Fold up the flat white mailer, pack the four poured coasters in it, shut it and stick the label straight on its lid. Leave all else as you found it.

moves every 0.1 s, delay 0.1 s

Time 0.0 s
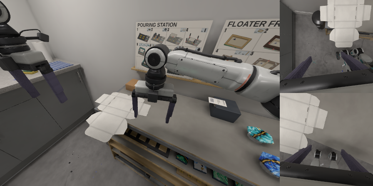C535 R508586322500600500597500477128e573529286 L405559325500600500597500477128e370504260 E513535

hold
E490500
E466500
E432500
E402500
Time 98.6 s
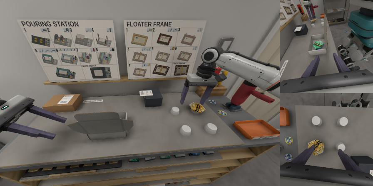C536 R573592355500600500400500503104e610541293 L416584308576564506508500400060e361534229 E488535

R526511506e506499494 Le500501500
R516511505
R510507504
R505504501
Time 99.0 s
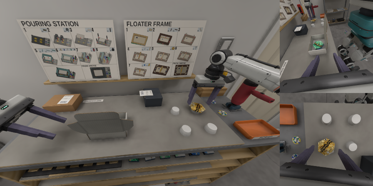C536 R584596358500600500400500504104e613541290 L416583308576564506508500400060e361535229 E488535

R502501500
hold
hold
R499506500500498500500
R498513499500496500500
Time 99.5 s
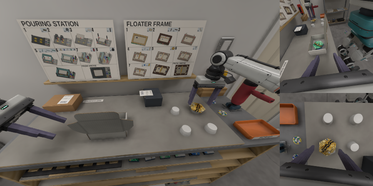C536 R585597358500600500400500504104e613541290 L416583308576564506508500400060e361535229 E488535

R498516498500496500500
R498515499500496500500
R499509500
R499503500500499500500
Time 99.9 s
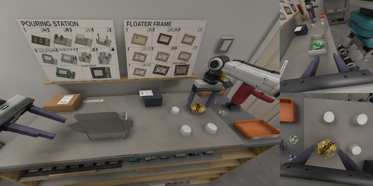C536 R584603358500600500400500498104e613543289 L416583308576564506508500400060e361535229 E488535

hold
R500500500500500500460
hold
hold
hold
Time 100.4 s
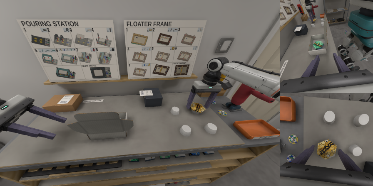C536 R584604358500600500400500498104e613543289 L416583308576564506508500400060e361535229 E488535

hold
hold
R499496500
R497480499
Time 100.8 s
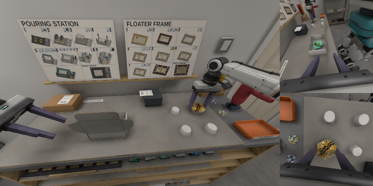C536 R584604358500600500400500498079e613543289 L416583308576564506508500400060e361535229 E488535

R492466498
R475472494
R457486490500499500500
R449496487e488496511
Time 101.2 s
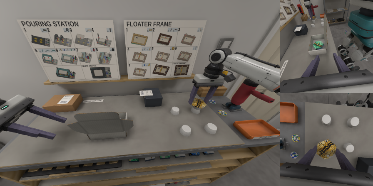C536 R579593357500600500400500498079e612541291 L416583308576564506508500400060e361535229 E488535

R447499486
R447500487
R447501487499499501500
R447501487
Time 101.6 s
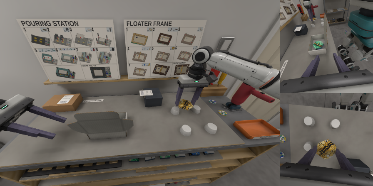C536 R556592351501600501400501497079e606540297 L416583308576564506508500400060e361535229 E488535

R447500487
R447500487500499500500
R447500487e468497518
R447500487e465494517
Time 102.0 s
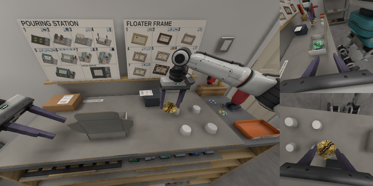C536 R533592345501600500400501496079e594540305 L416583308576564506508500400060e361534229 E488535

R447500487
R447500487500499501500
R447499488
R447500488
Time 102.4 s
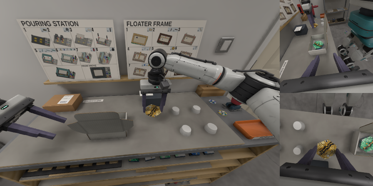C536 R509592339501600500400501495079e577539312 L416583308576564506508500400060e361535229 E488535

R447501487501499501500
R447501487
R447500487500499500500e453495500
R447500487500499500500e451493497 Le500498500
